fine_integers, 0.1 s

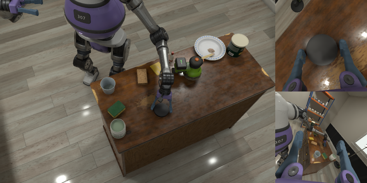R 425 -54 522, -40 91 -11, 87 41 26, 100. L 487 658 20, 49 10 -87, 21 -98 0, 100. Camera 1164 724 1414, -46 -15 -87, -35 93 2
42507,-5444,52206,-7793,-16239,-10477,10000,48665,65765,1959,-29727,-3110,-7925,10000

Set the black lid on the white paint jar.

42486,-5457,52210,-7790,-16237,-10477,10000,48656,65746,2003,-29705,-3110,-7945,10000
